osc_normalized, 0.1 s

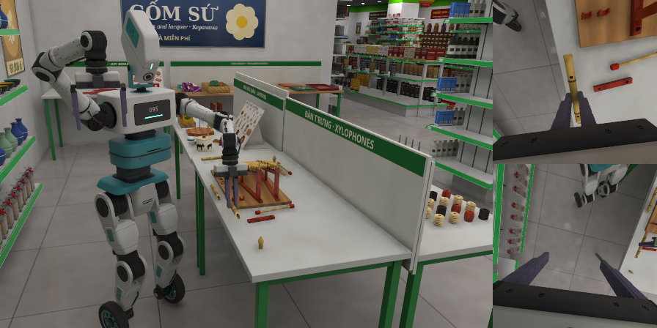R 420 -429 447, 0 0 -100, 50 87 0, 128. L 618 -5 76, 18 -12 -98, 59 81 0, 17. Base. Camera 1565 -1138 739, -58 75 -31, 79 62 2

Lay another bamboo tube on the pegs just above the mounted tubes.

[0.000, 0.000, 0.000, 0.000, 0.000, 0.000, -1.00, -0.018, 0.055, 0.148, -0.001, -0.004, -0.064, 1.00, 0.000, 0.000, 0.000]
